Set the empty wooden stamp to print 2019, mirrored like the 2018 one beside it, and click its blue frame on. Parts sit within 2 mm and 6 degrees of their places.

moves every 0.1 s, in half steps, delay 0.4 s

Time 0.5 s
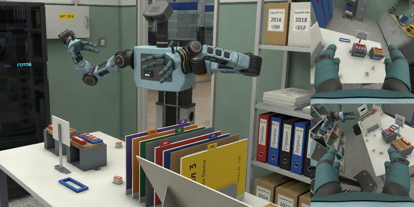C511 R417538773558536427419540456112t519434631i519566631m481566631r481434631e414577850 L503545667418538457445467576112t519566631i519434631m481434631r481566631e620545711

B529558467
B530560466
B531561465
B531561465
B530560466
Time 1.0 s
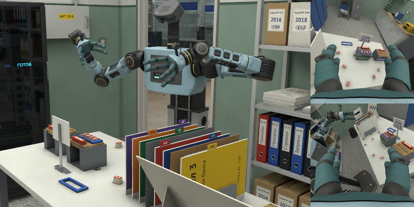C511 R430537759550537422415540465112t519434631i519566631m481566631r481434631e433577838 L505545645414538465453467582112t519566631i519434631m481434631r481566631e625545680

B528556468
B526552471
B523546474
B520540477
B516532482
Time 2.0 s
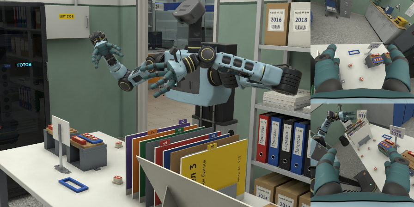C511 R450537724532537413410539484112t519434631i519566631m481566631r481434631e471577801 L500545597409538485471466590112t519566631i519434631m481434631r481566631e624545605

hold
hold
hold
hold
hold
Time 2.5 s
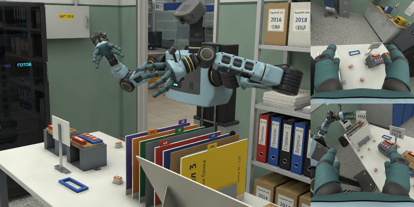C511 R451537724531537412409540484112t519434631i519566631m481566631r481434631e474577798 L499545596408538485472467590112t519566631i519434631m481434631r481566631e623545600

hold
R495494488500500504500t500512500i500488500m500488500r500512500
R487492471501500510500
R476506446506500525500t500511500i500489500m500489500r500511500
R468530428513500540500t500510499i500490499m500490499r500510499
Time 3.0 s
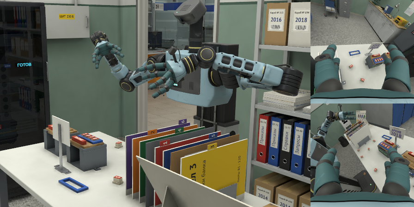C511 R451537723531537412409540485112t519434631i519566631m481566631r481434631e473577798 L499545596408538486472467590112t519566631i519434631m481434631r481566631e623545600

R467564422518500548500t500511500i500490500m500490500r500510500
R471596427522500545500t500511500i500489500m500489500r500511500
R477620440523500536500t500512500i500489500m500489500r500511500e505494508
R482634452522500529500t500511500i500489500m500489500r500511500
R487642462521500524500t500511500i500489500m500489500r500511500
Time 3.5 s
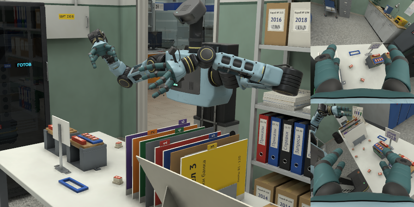C511 R447540715526545415405527485085t519450631i519551631m481551631r481449631e470572798 L499545596409538486472467590112t519566631i519434631m481434631r481566631e623545599

R490646469519502518500t500505500i500490500m500490500r500510500
R494650475517502515500t500504500i500495500m500495500r500505500
R495650481516502512500t500501500i500499500m500499500r500501500e523518509
R499652486516500509500t500511498i500486497m500486497r500514497e521514508
R499652490512500507500t500501499i500498499m500498499r500502499e519510507
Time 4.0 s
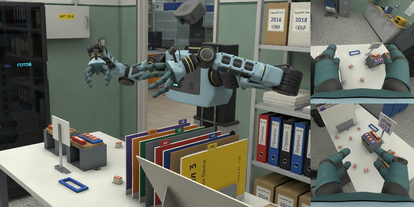C511 R441565703514562423401506487053t519467631i519536631m481536631r481464631e471570799 L499545596409538485472467590112t519566631i519434631m481434631r481566631e623545599

R501648494511500504500t500499500i500499500m500499500r500501500e516514505
R502640497509500505500e513516501
R503614499
R502584501
R503552502
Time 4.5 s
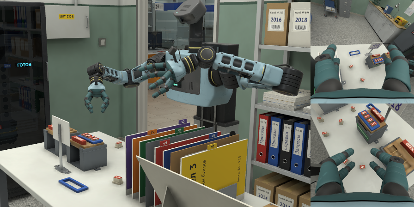C511 R440596699509571430401501488037t519473630i519527630m481527630r481473630e475574801 L499545596409538486472467590112t519566631i519434631m481434631r481566631e623545599

R503530502
R503514502
R502506501
hold
hold
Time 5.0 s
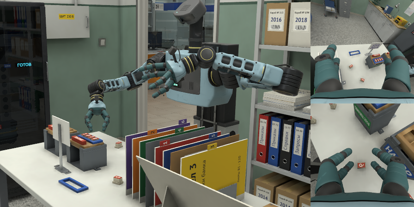C511 R440616699508573432401500488044t519470631i519530631m481530631r481470631e477577801 L499545596409538486472467590112t519566631i519434631m481434631r481566631e623545600

hold
hold
hold
R503498502
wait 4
R502510501500498500500
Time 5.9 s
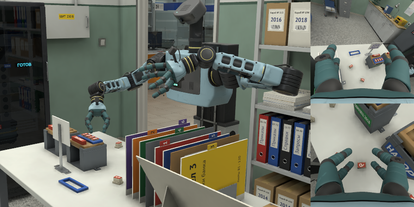C511 R440618699508573432401500488044t519470631i519530631m481530631r481470631e477578800 L499545596408538486472467590112t519566631i519434631m481434631r481566631e623545600

R503524502501494498500
R504538500501492498500
R504546500500492500500
R504548500
R503544502500496500500
R503534502
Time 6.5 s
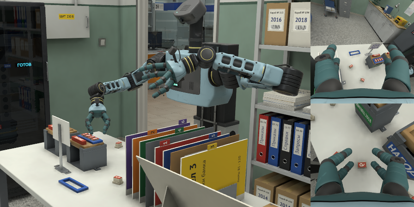C511 R440620699510573432401500486044t519470631i519530631m481530631r481470631e478578800 L499545596408538486472467590112t519566631i519434631m481434631r481566631e623545600

R502524501
hold
hold
hold
hold
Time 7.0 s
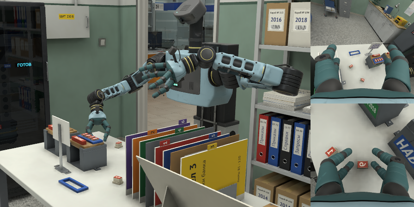C511 R441629699512573433402501483044t519470631i519530631m481530631r481470631e478581799 L499545596408538486472467590112t519566631i519434631m481434631r481566631e623545600

Rt500506500i500495500m500495500r500505500
Rt500510500
Rt500505500i500495500m500495500r500505500
Rt500505500i500495500m500495500r500505500
Rt500501500i500497500m500497500r500503500
Rt500506499i500491498m500491498r500509498
Rt500502500i500497500m500497500r500503500
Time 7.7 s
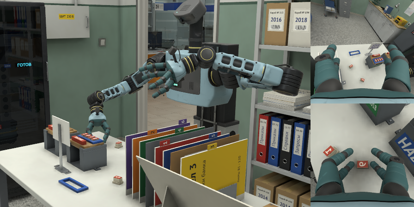C511 R441630699512573433402501483036t519474631i519527631m481527631r481473631e478581798 L499545596408538486472467590112t519566631i519434631m481434631r481566631e623545600

R502500501t500508497i500488496m500488496r500512496
R502498501t500499500i500501500m500499500r500501500
R502490501t500498501i500502501
R502480501
R502462501m500499500r500501500
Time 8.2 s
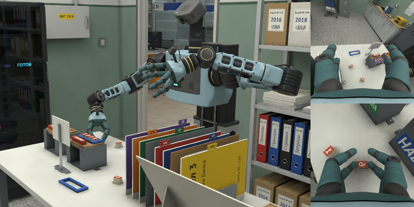C511 R441630699512573433402501483022t519481631i519519630m481521631r481479631e478581798 L499545596408538486472467590112t519566631i519434631m481434631r481566631e623545600

R502446501
R502434501
R502436501
R502448501m500498500r500502500
R502464501
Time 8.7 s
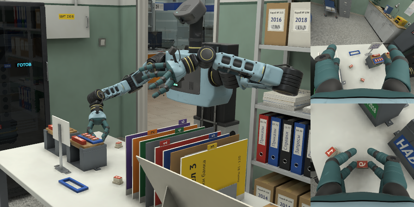C511 R441627699512573433402501483023t519480631i519519631m481521631r481479631e477580799 L499545596408538486472467590112t519566631i519434631m481434631r481566631e623545600

hold
hold
Rm500497500r500502500
hold
Rr500503500
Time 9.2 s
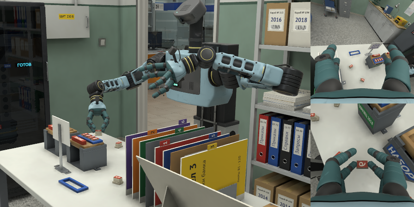C511 R441616699512573433401501483024t519480631i519520631m481521631r481479631e476576800 L499545596408538486472467590112t519566631i519434631m481434631r481566631e623545600

Rm500497499r500503499
R500488500
R498468496
R494446487500504500500r500503499
R489430475500510500500
R484428468500520500500m500497499
R483436467502530501500r500504499
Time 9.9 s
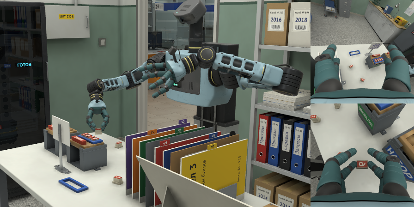C511 R441614699512573433402501483024t519480631i519520631m481520632r481479632e476576800 L499545596408538486472467590112t519566631i519434631m481434631r481566631e623545600

R482448468502536501500
R484456472502538501500
R485462475503540499500
R484466476504540500500m500497498r500504498
R483468478505540499500
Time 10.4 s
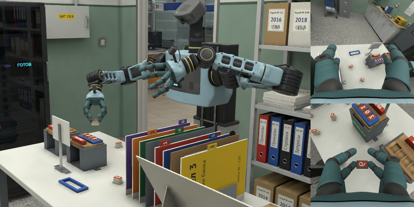C511 R437602694504574433400501495024t519480631i519520631m481520631r481479631e470570799 L499545596409538486472467590112t519566631i519434631m481434631r481566631e623545600

R481466477505544499500
R479464476508548498500
R478462473509552496500
R478462471509556496500
R475462471510560494500
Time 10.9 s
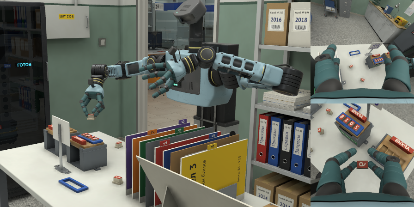C511 R433594688486576437403501523024t519480631i519520631m481521631r481480631e464563796 L499545596409538485472467590112t519566631i519434631m481434631r481566631e623545600

R472460472510562494500m500496500
R471458474510566494500r500504500
R473458475508570495500
R474460478506574494500e464482395
R474462480502576497500m500495499e467460411
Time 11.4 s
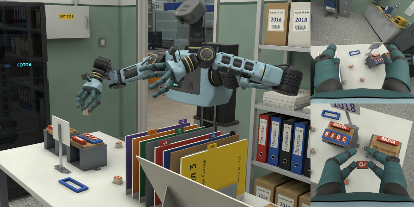C511 R427587683467581452418501558024t519480631i519520631m481521630r481480630e457572782 L499545596409538485472467590112t519566631i519434631m481434631r481566631e623545600

R474466485500574500500e470446424
R477470489500570504500e475442436
R479474492499564506500e480444447
R481478496499558506500r500504499e485444454
R483480497499554509500e489444456
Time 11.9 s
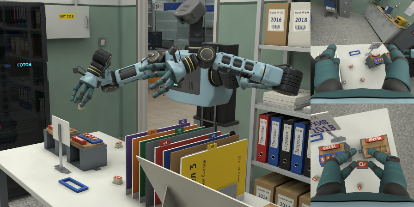C511 R421580678452585476456501590024t519480631i519520631m481521631r481480631e448572760 L499545596409538485472467590112t519566631i519434631m481434631r481566631e623545600

R485484498499554509500e491442460
R485486498500554512500e493430461
R487490499500556512500e495416462
R486492501502556513500e502410457
R486496504505560512500e508410451
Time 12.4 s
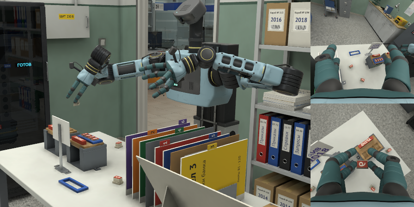C511 R416575677443582500499500600024t519480631i519520631m481520631r481480631e444560749 L499545596408538485472467590112t519566631i519434631m481434631r481566631e623545600

R485500505505564512500e515420444
R485508510506568510500r500504498e520430438
R483518513504572509500e524446431
R484542519503566506500e522468439
R486574524501552505500e516484456
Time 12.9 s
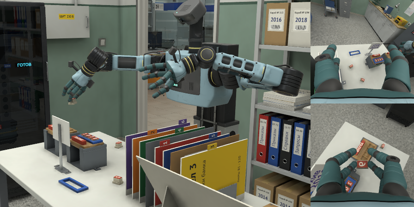C511 R413574677442577525539499592024t519480631i519520631m481520631r481480631e444544740 L499545596408538485472467590112t519566631i519434631m481434631r481566631e623545600

R489596526501534503500e509500473
R491600523m500495498e502516485
R497584517e498524492
R500564512e498522496
R501542505
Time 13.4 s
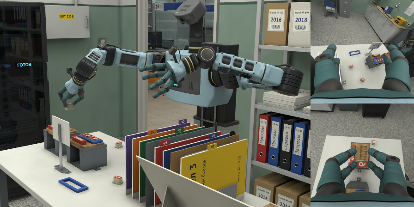C511 R410582681455573552575500566024t519480631i519520631m481520631r481480631e448534728 L499545595408538486472467590112t519566631i519434631m481434631r481566631e623545600

R501524503
R501512503r500505499
R501508503
Rm500495499
hold
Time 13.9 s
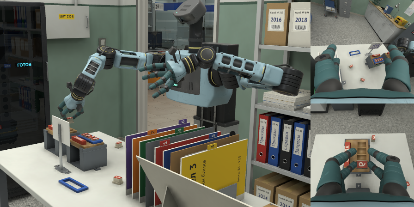C511 R410597683458573554578500562024t519480631i519520631m481520631r481479631e448537726 L499545596408538486472467590112t519566631i519434631m481434631r481566631e623545600

hold
hold
R501506503r500505500
R501512503
R499520502
R499524502499498502500m500496500r500506499
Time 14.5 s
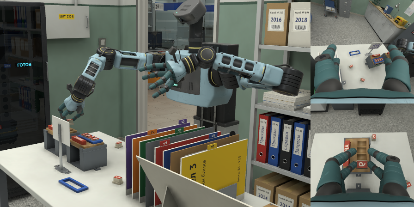C511 R410599683457573553578500562024t519480631i519520631m481520631r481479631e448538726 L499545596408538486472467590112t519566631i519434631m481434631r481566631e623545600

R501526503
R501524503r500506498
R501522503m500495499
R501520503
R501516503m500495498
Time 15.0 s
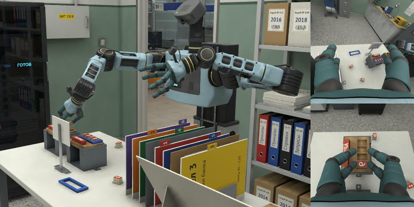C511 R409602683457573553578500563024t519480631i519520631m481520631r481480632e448539726 L499545596408538486472467590112t519566631i519434631m481434631r481566631e623545600

R501514503r500505498
hold
hold
Rm500494498r500504498
hold
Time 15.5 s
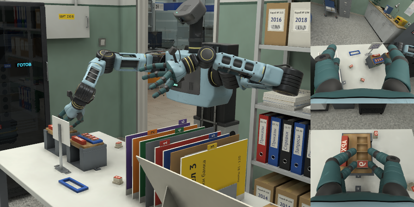C511 R409606683456573553578501563024t519480631i519520631m481521632r481480631e448542725 L499545596408538486472467590112t519566631i519434631m481434631r481566631e623545600

hold
hold
R501500503r500505499
R501502503
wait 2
Rt500490500i500510500m500506499r500494500
Rm500508499r500492500
Rm500509500r500491500
hold
Rm500504501
hold
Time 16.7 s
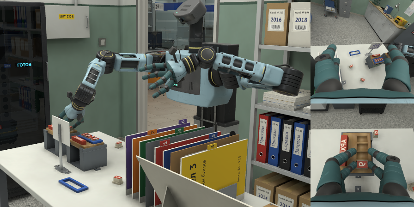C511 R409607683456573553578501563027t519478631i519521631m481521631r481479631e448542725 L499545596408538486472467590112t519566631i519434631m481434631r481566631e623545600

hold
R501490503
R501478503
R499448502500494500500
R497420501500484500500
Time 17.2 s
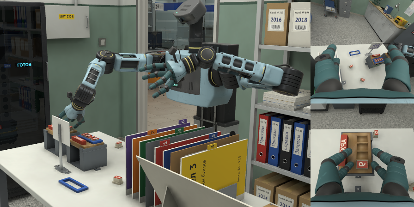C511 R409607683456573553578501563044t519470631i519530631m481530631r481470631e448542725 L499545596408538486472467590112t519566631i519434631m481434631r481566631e623545600

R492404498500464500500
R487402495502446501500
R483410493502434501500
R483422490502430501500
R485434489501428503500
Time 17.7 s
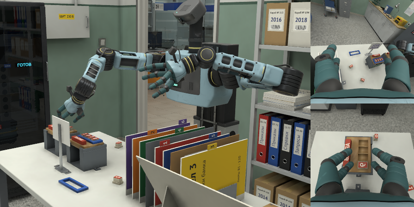C511 R409599683454573550574501567044t519470631i519530631m481530631r481470631e447539727 L499545596408538486472467590112t519566631i519434631m481434631r481566631e623545600

R488444488501428503500
R492454490501432503500
R495462492501440503500
R499474495500454500500
R500482496500470500500
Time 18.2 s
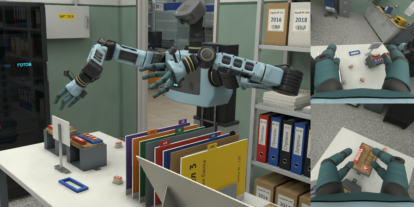C511 R405582680435572524536501593044t519470631i519530631m481530631r481470631e446528740 L499545596408538486472467590112t519566631i519434631m481434631r481566631e623545600

R501492498500484500500
hold
R502498501
hold
hold
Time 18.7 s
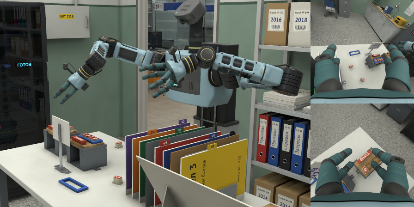C511 R404576677430572501501500600044t519470631i519530631m481530631r481470631e446526753 L499545596408538486472467590112t519566631i519434631m481434631r481566631e623545600

hold
B500499500
B500493500
B500482500
B499469500
B499458500
B499448500
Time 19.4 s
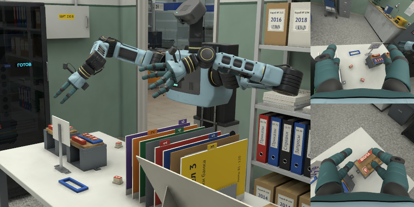C511 R404575677430572500499500600044t519470631i519530631m481530631r481470631e446526754 L499545596408538486472467590112t519566631i519434631m481434631r481566631e623545600

B499442499
B498438499
B499438500
B499440500
B499445500
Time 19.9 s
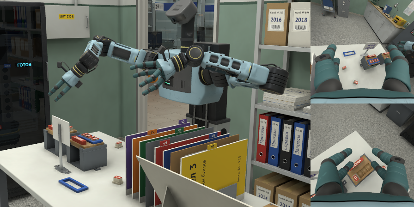C511 R393576691430572500500500600044t519470631i519530631m481530631r481470631e436526768 L488545610408538486472467590112t519566631i519434631m481434631r481566631e612545613

B499453500
B499463500
B499475499
B500488500
hold
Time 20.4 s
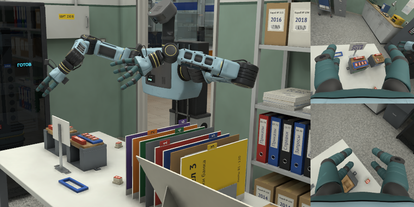C511 R373576718430572500500500600044t519470631i519530631m481530631r481470631e416526793 L468545636409538486472467590112t519566631i519434631m481434631r481566631e592545639

hold
hold
hold
hold
hold
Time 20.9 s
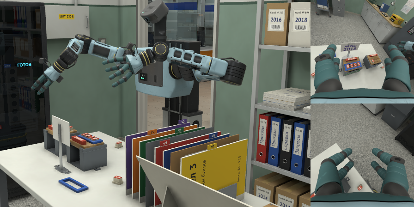C511 R366576727430572499500500600044t519470631i519530631m481530631r481470631e409526802 L461545645409538486472467590112t519566631i519434631m481434631r481566631e586545649

hold
hold
R502500501 L502502501
R501510503e499512497 L501510503e498514499
R501528503e499530497 L501526503e498530499
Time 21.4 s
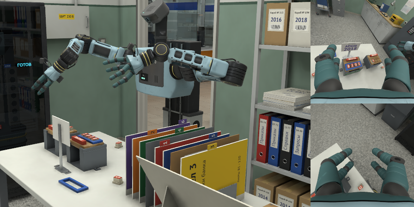C511 R366576727430572500500500600044t519470631i519530631m481530631r481470631e409526803 L461545645408538486472467590112t519566631i519434631m481434631r481566631e585545648

R501546503e499546497 L501546503e498544499
R502560501e499556497 L502562501e502552501
R502562501e499558497 L502562501e502556501
R502560501e499558497 L503560502e500556500
R501556503e501556498 L502554504e498558499
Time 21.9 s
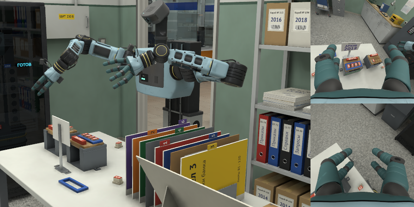C511 R366577726430572500500500600044t519470631i519530631m481530631r481470631e409528803 L461547645408538486472467590112t519566631i519434631m481434631r481566631e585546648

R501552503e500556500 L501552503e497558498
R501544503e500552500 L501544503e493558496
R501528503e500538500 Le493546496
hold
hold
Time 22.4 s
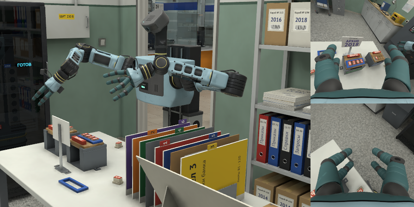C511 R366590726430572500500500600044t519470631i519530631m481530631r481470631e409539802 L461559645408538486472467590112t519566631i519434631m481434631r481566631e586557649

hold
hold
hold
R503496499500490500500
R504490498500478500500 L502500501
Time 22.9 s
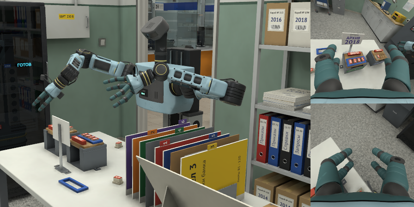C511 R366595726430572500500500600044t519470631i519530631m481530631r481470631e409546803 L461565645408538486472467590112t519566631i519434631m481434631r481566631e585565648

R505484496499460502500
R508480495499446502500
R510482494499436502500
R515482495499434502500
R517486494499434502500
R519488495499436502500
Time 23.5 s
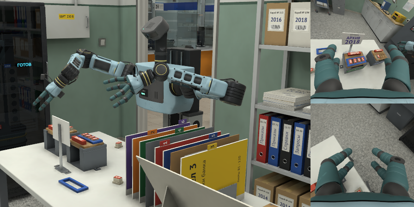C511 R367594726430571493489500599044t519470631i519530631m481530631r481470631e409547806 L461565645408538486472467590112t519566631i519434631m481434631r481566631e585565648

R521492496499440502500
R523496497497442501500
R523500497497446501500
R524500498497448501500e514514536
R524502498497450501500
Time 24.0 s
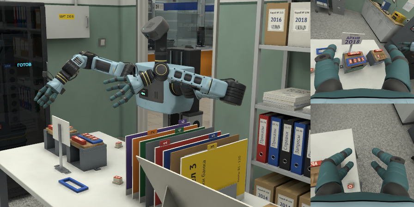C511 R369591723440571463447500585044t519470631i519530631m481530631r481470631e411551820 L461565645408538486472467590112t519566631i519434631m481434631r481566631e585565648

R526502499497452501500
R526506499497454501500
R526506499497456501500
R525508501497458501500
R527510502497458501500
